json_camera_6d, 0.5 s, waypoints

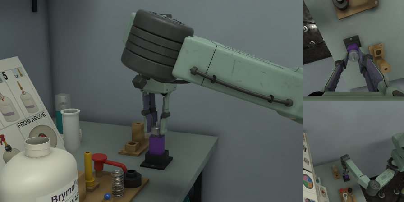R 14 62 1060, 0 97 25, -79 -16 59, 27. Base. Camera 425, 0 -97 -25
{"arm": {"position": [0.014, 0.062, 1.060], "rotation": [-0.610, 0.200, -0.767, -0.793, -0.156, 0.590], "gripper": 0.027}, "base": [0.000, 0.000, 0.000]}

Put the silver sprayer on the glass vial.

{"arm": {"position": [0.014, 0.067, 1.061], "rotation": [-0.971, 0.062, -0.231, -0.239, -0.245, 0.940], "gripper": 0.022}, "base": [0.000, 0.000, 0.000]}
